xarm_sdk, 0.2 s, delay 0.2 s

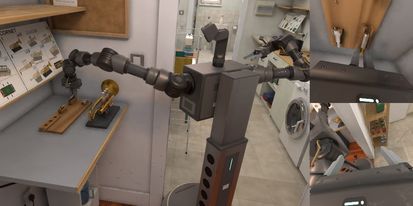R 196 -428 301, 32 81 -49, 87 -46 -18, 110. L 577 683 67, 24 -11 -96, 62 78 7, 13. Base. Camera -888 944 699, 78 -46 -43, -49 -87 5
right.set_servo_cartesian([196.2, -428.0, 301.5, -159.4, -58.4, 44.4])
right.set_gripper_position(850)
left.set_servo_cartesian([576.8, 683.0, 67.2, 176.0, 14.8, 140.4])
left.set_gripper_position(97)
base.move(0.0, 0.0, 0.0)

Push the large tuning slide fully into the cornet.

right.set_servo_cartesian([196.3, -428.1, 301.4, -159.4, -58.4, 44.4])
left.set_servo_cartesian([576.6, 682.4, 83.9, 176.0, 14.8, 140.4])
left.set_gripper_position(4)
base.move(-0.1, 0.0, 0.0)
